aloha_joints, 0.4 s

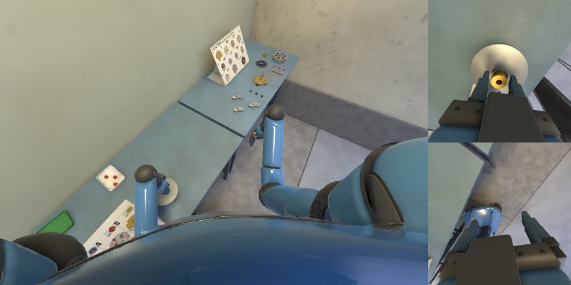R joints 15 11 104 0 -115 -15, 475 -324 179, 0 0 -100, 0 -100 0, 94. L joints -2 -16 119 0 -103 -32, 332 208 101, 0 0 -100, -56 -83 0, 44. Torso joints 845. Base. Camera 97 -11 895, 50 -8 -86, -17 -99 0
[-0.029, -0.283, 2.076, 0.003, -1.795, -0.561, 0.47, 0.267, 0.192, 1.821, 0.000, -2.011, -0.267, 1.00, 0.845, 0.000, 0.000, 0.000]

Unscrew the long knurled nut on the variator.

[-0.029, -0.282, 2.074, 0.003, -1.794, -0.599, 0.21, 0.267, 0.192, 1.821, 0.000, -2.010, -0.267, 1.00, 0.845, 0.000, 0.000, 0.000]
